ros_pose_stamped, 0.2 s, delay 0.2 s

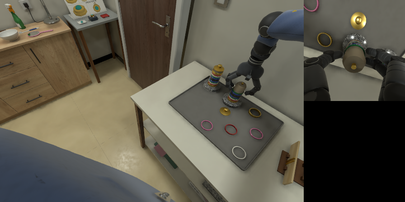R 868 45 108, 0 -3 -100, -8 100 -3, 62, tips 0 -44 170, 15 40 168, -15 39 167. Camera 117 47 704, 49 41 -77, 64 -77 0
pose: {position: {x: 0.8676, y: 0.0451, z: 0.1079}, orientation: {x: -0.040, y: 0.999, z: -0.014, w: 0.002}}
gripper: {position: 0.0616}
thumb: {thumb_x: 0.0000, thumb_y: -0.0444, thumb_z: 0.1702}
index: {index_x: 0.0152, index_y: 0.0399, index_z: 0.1684}
middle: {middle_x: -0.0152, middle_y: 0.0395, middle_z: 0.1671}

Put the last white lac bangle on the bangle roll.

pose: {position: {x: 0.8672, y: 0.0452, z: 0.1172}, orientation: {x: -0.040, y: 0.999, z: -0.014, w: 0.002}}
gripper: {position: 0.0650}
thumb: {thumb_x: 0.0000, thumb_y: -0.0439, thumb_z: 0.1715}
index: {index_x: 0.0152, index_y: 0.0431, index_z: 0.1739}
middle: {middle_x: -0.0152, middle_y: 0.0438, middle_z: 0.1742}
